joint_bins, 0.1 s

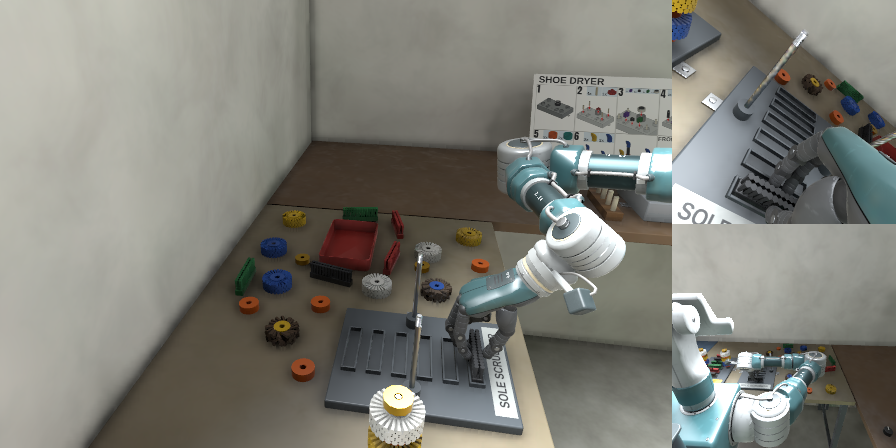R joints 80 32 -88 127 43 -99 96, 460 -7 50, 3 -2 -100, 99 -10 3, 15, tips 14 30 124, 24 60 125, 6 61 125, -10 42 56, -22 41 51. Torso joints 600. Base. Camera 598 567 538, 12 -88 -45, -99 -14 1

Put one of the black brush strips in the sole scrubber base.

128 128 128 128 128 128 128 65 128 125 128 128 132 128 128 131 128 128 128 130 128 128 128 128 128 128 128
